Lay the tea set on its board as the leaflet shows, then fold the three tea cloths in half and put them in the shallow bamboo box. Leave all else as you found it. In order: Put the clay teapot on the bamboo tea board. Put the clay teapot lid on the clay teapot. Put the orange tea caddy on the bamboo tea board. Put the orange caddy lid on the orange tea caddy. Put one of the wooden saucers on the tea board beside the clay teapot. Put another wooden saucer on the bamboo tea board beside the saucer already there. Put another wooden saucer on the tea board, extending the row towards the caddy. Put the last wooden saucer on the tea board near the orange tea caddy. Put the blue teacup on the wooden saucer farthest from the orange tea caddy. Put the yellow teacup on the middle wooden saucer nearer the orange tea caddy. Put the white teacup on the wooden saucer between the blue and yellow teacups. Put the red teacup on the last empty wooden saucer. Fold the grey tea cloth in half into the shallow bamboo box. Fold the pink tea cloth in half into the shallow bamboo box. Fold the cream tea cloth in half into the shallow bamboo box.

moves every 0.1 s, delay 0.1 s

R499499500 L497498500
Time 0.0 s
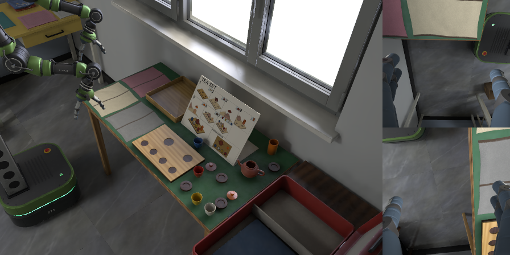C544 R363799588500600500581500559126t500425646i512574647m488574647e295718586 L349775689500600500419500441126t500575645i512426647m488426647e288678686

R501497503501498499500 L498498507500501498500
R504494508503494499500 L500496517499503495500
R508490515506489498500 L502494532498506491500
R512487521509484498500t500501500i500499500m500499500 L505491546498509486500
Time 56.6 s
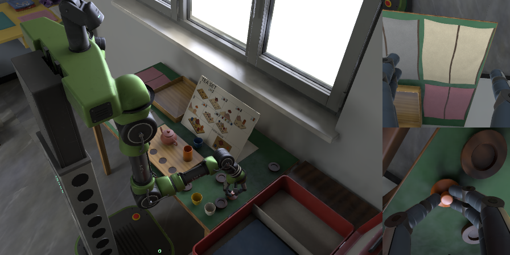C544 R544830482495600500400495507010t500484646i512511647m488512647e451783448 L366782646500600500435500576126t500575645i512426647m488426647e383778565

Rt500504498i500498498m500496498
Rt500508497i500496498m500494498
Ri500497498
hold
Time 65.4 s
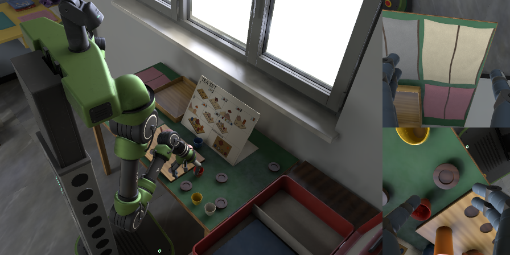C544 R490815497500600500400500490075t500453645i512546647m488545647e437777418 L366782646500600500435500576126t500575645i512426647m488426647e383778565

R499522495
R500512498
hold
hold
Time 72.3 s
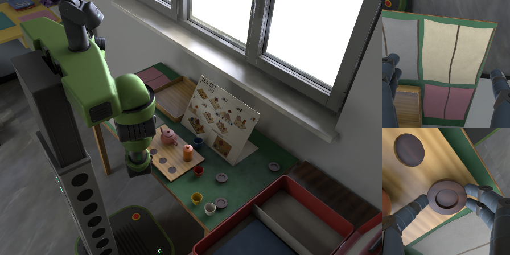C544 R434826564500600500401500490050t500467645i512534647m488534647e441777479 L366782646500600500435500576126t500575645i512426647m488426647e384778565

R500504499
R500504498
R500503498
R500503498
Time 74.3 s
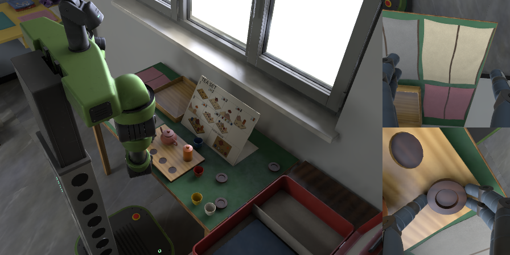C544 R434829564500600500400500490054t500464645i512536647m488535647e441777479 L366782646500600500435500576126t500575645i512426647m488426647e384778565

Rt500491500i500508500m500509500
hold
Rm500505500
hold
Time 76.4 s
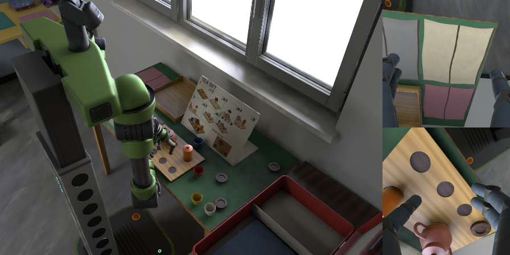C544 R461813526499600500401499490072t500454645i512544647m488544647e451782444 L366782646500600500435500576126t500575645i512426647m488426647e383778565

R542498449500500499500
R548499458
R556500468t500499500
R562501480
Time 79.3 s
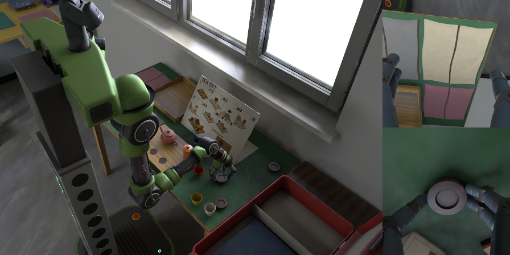C544 R533832506500600500401500489052t500465646i512534647m488535647e450783448 L366782646500600500435500576126t500575645i512426647m488426647e383778565

Rt500506499i500496499m500495499
Rt500510497i500494498m500493498
Rt500509498
Rt500510498i500492499m500491498
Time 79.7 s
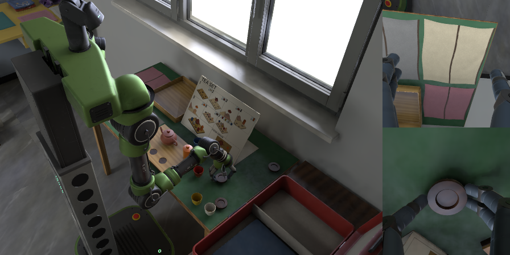C544 R533832506500600500401500489051t500466645i512534646m488535647e450783448 L366782646500600500435500576126t500575645i512426647m488426647e383778565

hold
hold
hold
R500489499
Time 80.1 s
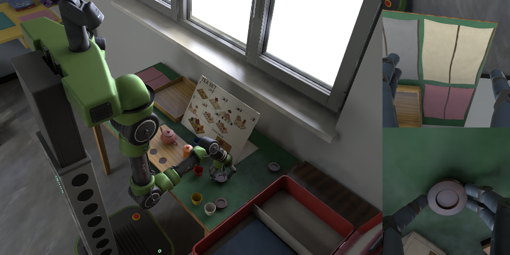C544 R533832506500600500401500489051t500466645i512534647m488535647e450783448 L366782646500600500435500576126t500575645i512426647m488426647e383778565

R500477499
R498461499
R493453499
R479455500
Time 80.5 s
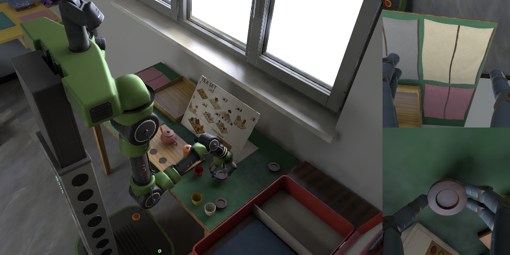C544 R532825506500600500401500489051t500466645i512534647m488535647e451783448 L366782646500600500435500576126t500575645i512426647m488426647e383778565

R464465501
R451480501
R444490502
R441497501
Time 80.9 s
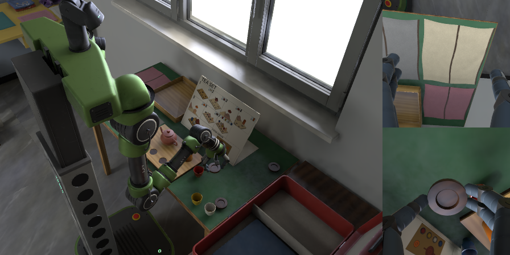C544 R519813507501600500401501489051t500466645i512534647m488535647e446782443 L366782646500600500435500576126t500575645i512426647m488426647e383778565

R440499502
R440500502
R440500502
R440500502
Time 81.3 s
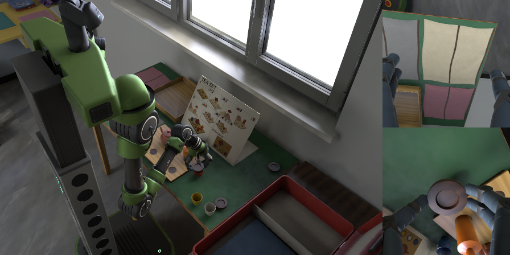C544 R499813508501600500401501489051t500466645i512534647m488535647e442781432 L366782646500600500435500576126t500575645i512426647m488426647e383778565

R440500502
R441500507
R444501513
R449503524
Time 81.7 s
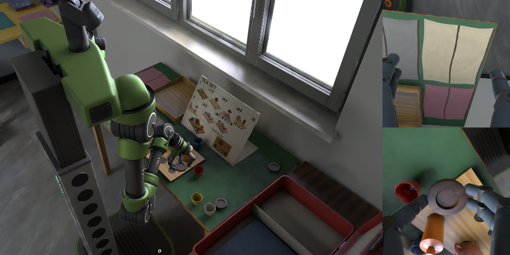C544 R480813510501600500401501489051t500466645i512534647m488535647e446780426 L366782646500600500435500576126t500575645i512426647m488426647e383778565

R455505535
R460506543
R463506546
R464506547
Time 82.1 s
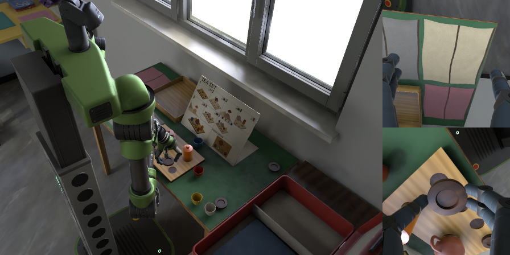C544 R466815522501600500401501489051t500466645i512534647m488535647e451782437 L366782646500600500435500576126t500575645i512426647m488426647e384778565

R464506547
R465506547
R465506547
R469512544
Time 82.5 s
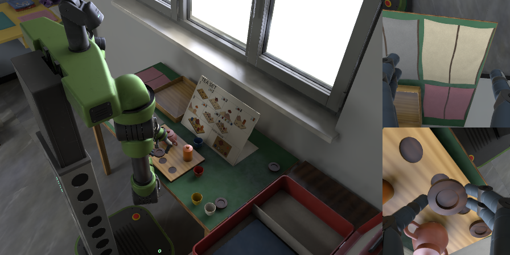C544 R454818538501600500401501489051t500466645i512534647m488535647e450782453 L366782646500600500435500576126t500575645i512426647m488426647e384778565

R473517539
R483520526
R492518514
R498513504
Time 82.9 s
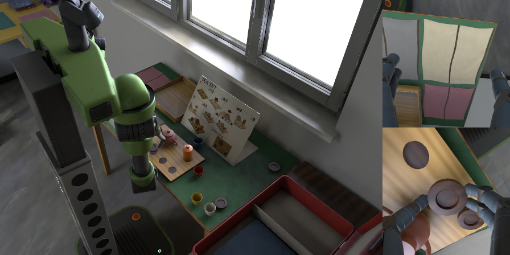C544 R447823548500600499401500489051t500466645i512534647m488535647e447781463 L366782646500600500435500576126t500575645i512426647m488426647e384778565

hold
hold
hold
hold
R500500499
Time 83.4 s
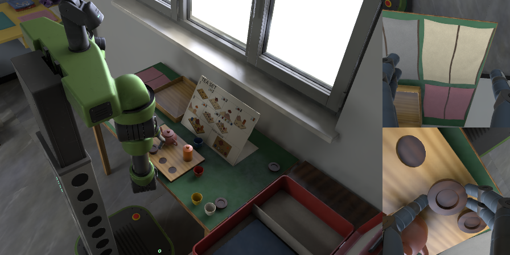C544 R447825548500600500401500489051t500466645i512534647m488535647e447781463 L366782646500600500435500576126t500575645i512426647m488426647e384778565

R501502499
R501504499
R501505499
R500505499
R500505498
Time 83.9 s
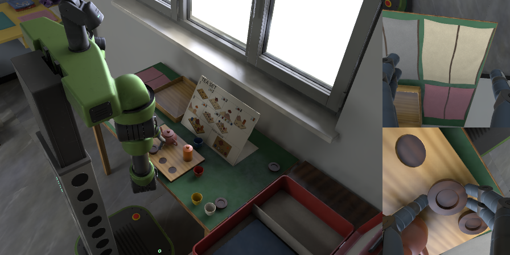C544 R447827549500600500401500489051t500466645i512534647m488535647e447781463 L366782646500600500435500576126t500575645i512426647m488426647e384778565

R500504498
R500504499
R500503499
R500503499
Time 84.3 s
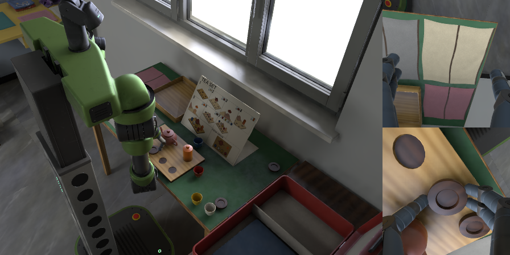C544 R447828548500600500401500489051t500466645i512534647m488535647e447781462 L366782646500600500435500576126t500575645i512426647m488426647e384778565

R500503499
R500504499
hold
R500499499
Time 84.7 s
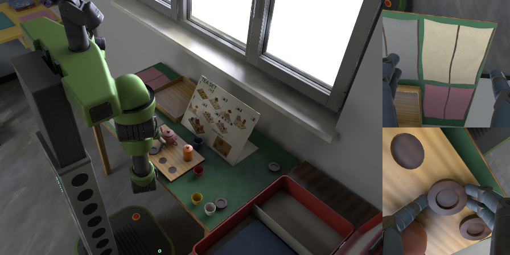C544 R447829548500600500401500489051t500466645i512534646m488534646e447781462 L366782646500600500435500576126t500575645i512426647m488426647e384778565

hold
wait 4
Rt500508499m500492499
R499500499t500504500i500497500m500496500
Rt500499500i500501500m500501500
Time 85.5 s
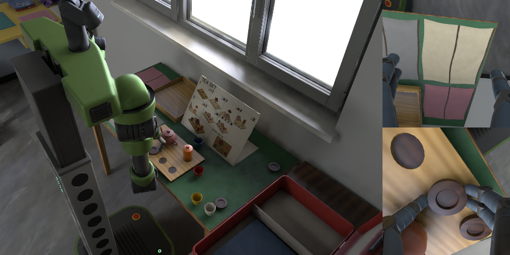C544 R447829548500600500401500489051t500466645i512534647m488535646e447781462 L366782646500600500435500576126t500575645i512426647m488426647e384778565

Rt500499500i500502500m500502500
Rt500498500i500503500m500503500
Rt500497500i500504500m500504500
Rt500491500i500510500m500509500
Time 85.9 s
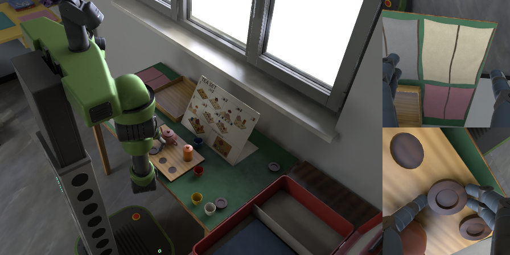C544 R447829548500600500401500489055t500464645i512535647m488536647e447781462 L366782646500600500435500576126t500575645i512426647m488426647e384778565

Ri500511500m500509500
Ri500510500m500508500
Rm500503500
Rm500500499
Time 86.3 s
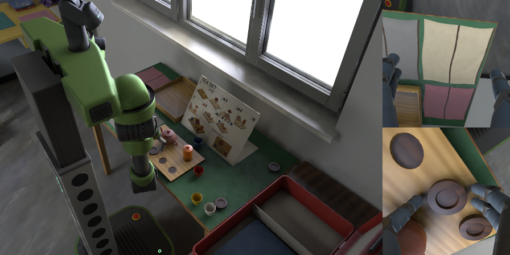C544 R447829548500600500401500489073t500455645i512546647m488546647e447781462 L366782646500600500435500576126t500575645i512426647m488426647e384778565

Ri500499500m500499500
Ri500497500m500498500
Ri500496500
hold
Ri500497500
hold
R500497499i500498500
R500488498
R500478497
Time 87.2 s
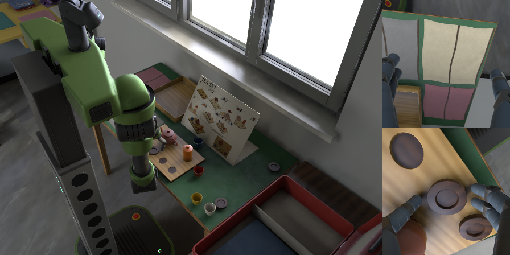C544 R447829548500600500401500489071t500455645i512543647m488544646e447781462 L366782646500600500435500576126t500575645i512426647m488426647e384778565

R501465494i500501500
R506460487500501500500
R516465474500504500500
R526475462500507500500
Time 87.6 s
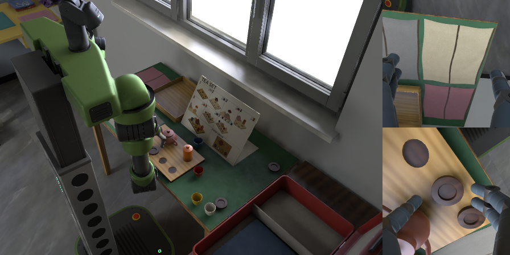C544 R448820547500600500401500489071t500455645i512543647m488544646e447781462 L366782646500600500435500576126t500575645i512426647m488426647e384778565

R533486452500508500500
R537492448500508500500
R539496446500508500500
R539497445500509500500t500499500i500501500m500501500
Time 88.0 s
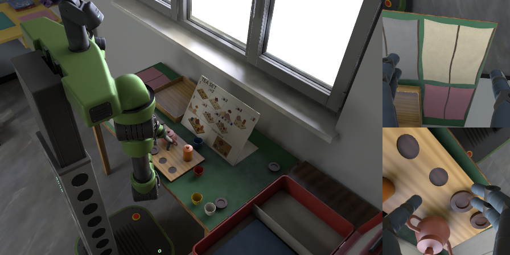C544 R459813532500600501400500498072t500455645i512544647m488544646e451783447 L366782646500600500435500576126t500575645i512426647m488426647e384778565

R539497445500509500500
R539497445499509499500
R540498445499509499500
R542498446499509499500i500501500
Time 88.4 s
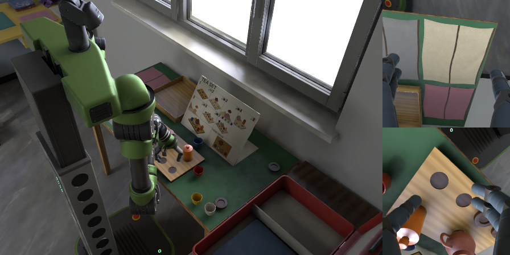C544 R471813517499600501400499507073t500454645i512544647m488545646e450782435 L366782646500600500435500576126t500575645i512426647m488426647e383778565

R545499449500510499500
R548500453500511499500
R551501456500512499500
R553502459500512499500t500499500m500501500
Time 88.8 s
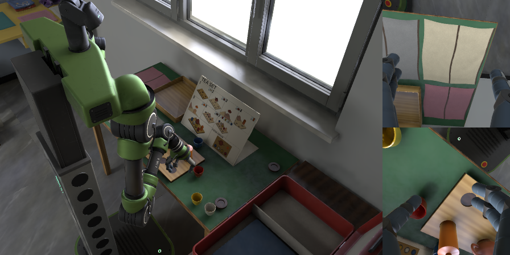C544 R488812498499600501402499520073t500454645i512545647m488545646e440779424 L366782646500600500435500576126t500575645i512426647m488426647e383778565

R555503461500512499500
R556503462500512499500
R556503462499512499500
R556503462499512499500i500501500
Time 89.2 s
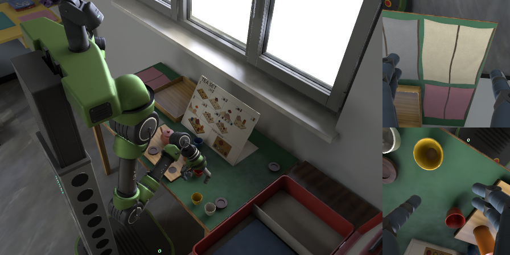C544 R505813486499600501406499533074t500454645i512545647m488545646e433779430 L366782646500600500435500576126t500575645i512426647m488426647e383778565

R554504463499512499500
R551507466500512499500
R543514471500510499500
R533523478500508499500
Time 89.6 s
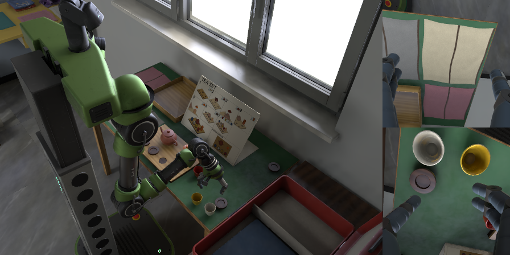C544 R521815476499600501410499544075t500454645i512546647m488545646e435781438 L366782646500600500435500576126t500575645i512426647m488426647e383778565

R520529486
R510532493
R504532497
R501530499
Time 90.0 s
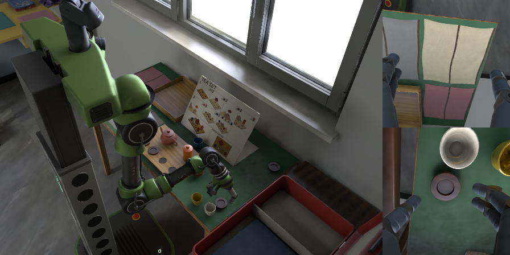C544 R530824470500600501413499550075t500454645i512546647m488545646e438781442 L366782646500600500435500576126t500575645i512426647m488426647e383778565

R500523499
R500515499
R499508499
hold
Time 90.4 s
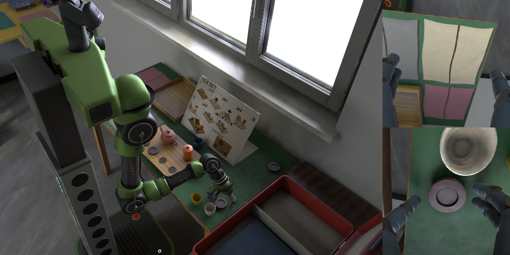C544 R530831470500600500414500550075t500454645i512546647m488545646e437781441 L366782646500600500435500576126t500575645i512426647m488426647e383778565

hold
hold
hold
Rt500506500i500494500m500494500
Rt500513500i500488500m500488500
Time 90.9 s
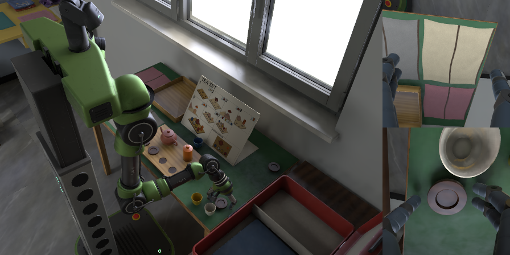C544 R530832470500600500413500550072t500455645i512545647m488544646e437781441 L366782646500600500435500576126t500575645i512426647m488426647e383778565

Ri500488500m500488500
Rt500512500i500488500m500488500
Rt500503500i500498500m500498500
Rt500505499i500498499m500496499
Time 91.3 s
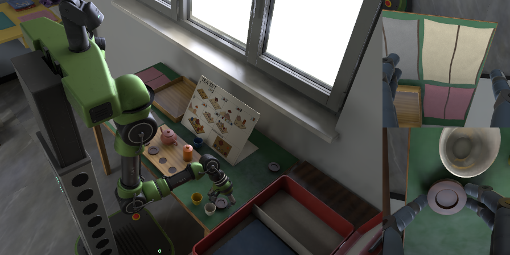C544 R530832470500600500414500550052t500466645i512534647m488535647e437781441 L366782646500600500435500576126t500575645i512426647m488426647e383778565

Rt500509498i500495499m500493499
Ri500494499
Rt500510498i500492499m500490499
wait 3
R500489499
R501477500
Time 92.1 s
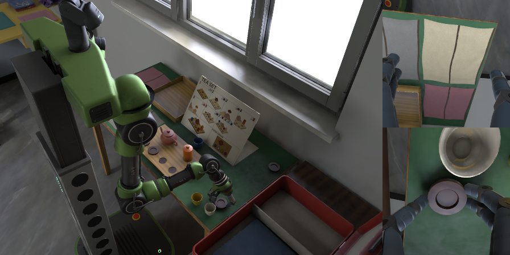C544 R530832470500600500414500550050t500467645i512533646m488534647e437781441 L366782646500600500435500576126t500575645i512426647m488426647e383778565

R501461501
R498452503499499500500
R487453510499496500500
R474462519499492500500
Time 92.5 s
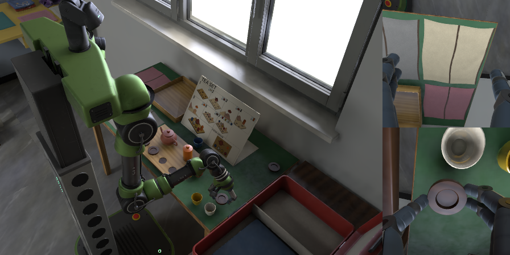C544 R530820471500600500413500550050t500467645i512533646m488534647e439782442 L366782646500600500435500576126t500575645i512426647m488426647e383778565

R462477527500489500500
R455489531500487501500
R452497533501486501500
R451501534501486501500
